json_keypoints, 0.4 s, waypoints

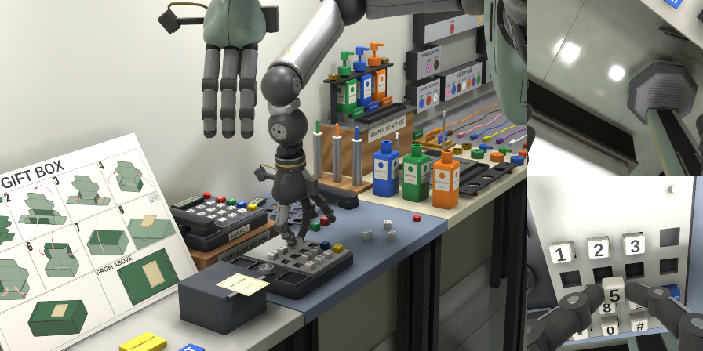R 485 -132 75, -4 -8 -100, -48 -87 9, 15, tips 0 -18 145, 23 93 136, 0 15 147, -23 93 137. L 480 413 471, 0 0 -100, 0 -100 0, 126, tips 0 76 145, 23 -74 147, 0 -74 147, -23 -74 147. Base. Camera 262 1490 743, 16 -94 -31, -99 -16 -3
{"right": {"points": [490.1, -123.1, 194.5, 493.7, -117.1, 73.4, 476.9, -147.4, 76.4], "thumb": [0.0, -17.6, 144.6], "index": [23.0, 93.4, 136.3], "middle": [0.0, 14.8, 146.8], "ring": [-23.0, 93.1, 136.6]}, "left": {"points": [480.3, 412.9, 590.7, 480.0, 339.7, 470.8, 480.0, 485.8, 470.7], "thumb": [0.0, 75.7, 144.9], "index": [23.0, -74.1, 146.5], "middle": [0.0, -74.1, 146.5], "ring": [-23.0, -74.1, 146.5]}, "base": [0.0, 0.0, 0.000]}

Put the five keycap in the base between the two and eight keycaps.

{"right": {"points": [492.2, -114.2, 191.0, 492.9, -114.4, 70.6, 483.3, -131.9, 72.2], "thumb": [0.0, -15.7, 143.9], "index": [23.0, 93.7, 136.2], "middle": [0.0, 11.7, 145.1], "ring": [-23.0, 93.0, 136.7]}, "left": {"points": [479.8, 412.2, 591.0, 479.7, 339.2, 471.0, 479.7, 485.3, 471.1]}, "base": [0.1, 0.1, 0.001]}
